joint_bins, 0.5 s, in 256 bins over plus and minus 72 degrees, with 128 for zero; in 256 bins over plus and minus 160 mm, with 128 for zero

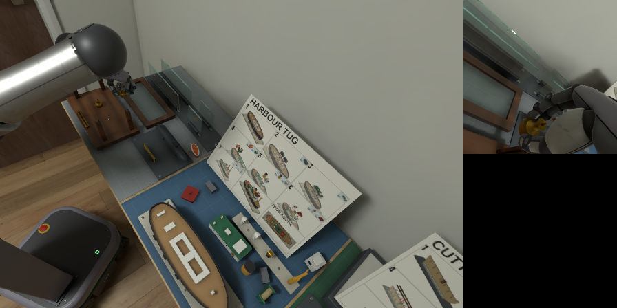R joints 128 47 42 126 68 82 -52, 447 -194 966, 0 0 -100, 62 -78 1, 19, tips 12 22 104, 20 53 106, 6 54 105, -9 35 48. Torso joints 795. Base. Camera -81 -680 1565, 60 9 -80, 34 -93 15

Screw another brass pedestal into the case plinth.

126 134 114 143 88 91 92 13 128 128 128 128 128 128 128 128 128 128 129 127 128 128 128 128
